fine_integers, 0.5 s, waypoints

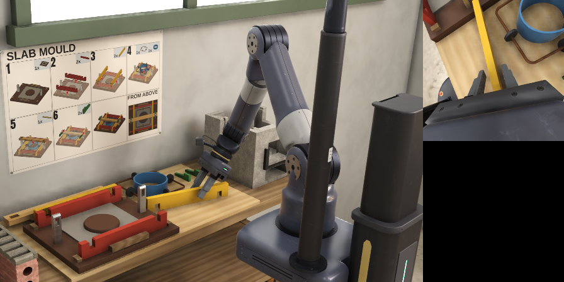R 475 -4 45, 15 55 -82, 96 -27 0, 38. Base. Camera -774 1233 879, 65 -67 -35, -71 -71 4
47545,-428,4531,-21416,-16288,-6779,3820,0,0,0

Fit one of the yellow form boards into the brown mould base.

47532,-395,4548,-21412,-16294,-6783,0,3,11,1
